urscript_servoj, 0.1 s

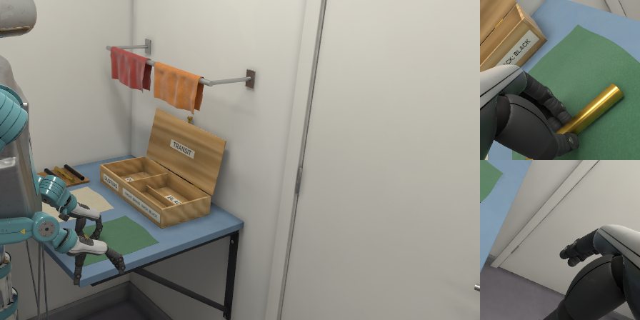R joints -40 -1 -9 126 -22 -38 20, 260 -194 852, 17 -2 -99, 98 -10 17, 96, tips 15 -12 123, 21 106 124, 4 106 125. L joints -7 8 -49 105 -37 -75 65, 298 55 818, 2 1 -100, -98 -21 -3, 13, tips 15 -33 124, 20 -60 125, 4 -60 125. Torso joints 425. Base. Camera -52 -1382 1675, 49 80 -36, 87 -49 9
servoj([-0.7055, -0.0247, -0.1578, 2.2032, -0.3867, -0.6672, 0.3531]) # right
rq_move(0) # right
set_thumb([0.015, -0.012, 0.123]) # right
set_index([0.021, 0.106, 0.124]) # right
set_middle([0.004, 0.106, 0.125]) # right
servoj([-0.1176, 0.1330, -0.8560, 1.8333, -0.6432, -1.3119, 1.1360]) # left
rq_move(222) # left
set_thumb([0.015, -0.033, 0.124]) # left
set_index([0.020, -0.060, 0.125]) # left
set_middle([0.004, -0.060, 0.125]) # left
set_torso([0.425])
set_base([0.000, 0.000, 0.0000])

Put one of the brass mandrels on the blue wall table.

rq_move(217) # left
set_index([0.020, -0.062, 0.125]) # left
set_middle([0.004, -0.062, 0.125]) # left
set_base([0.000, 0.000, -0.0005])
